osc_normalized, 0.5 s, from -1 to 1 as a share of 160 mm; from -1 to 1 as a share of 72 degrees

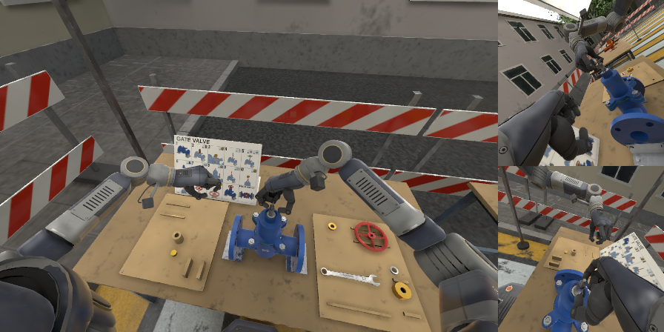R 429 -4 1024, -33 7 -94, 21 98 0, 15, tips 17 26 106, 17 67 107, 6 43 74, -10 40 66, -21 39 59. L 479 202 997, 17 -42 -89, -33 83 -45, 13, tips 18 -27 107, 17 -67 107, 6 -43 74, -10 -40 66, -22 -39 59. Base. Camera 115 15 1514, 70 12 -70, 17 -99 0

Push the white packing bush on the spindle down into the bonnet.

[-0.008, -0.009, -0.016, -0.001, 0.002, 0.143, 0.68, 0.000, -0.006, 0.006, -0.005, 0.016, 0.007, 0.000, 0.000, 0.000, 0.000, 0.000, 0.000, 0.000, 0.000, 0.000, 0.000, 0.000, 0.000, 0.000, 0.000, 0.000, 0.72, 0.000, 0.000, 0.000, 0.000, 0.000, 0.000, 0.000, 0.000, 0.000, 0.000, 0.000, 0.000, 0.000, 0.000, 0.000, 0.000, 0.000, 0.000]
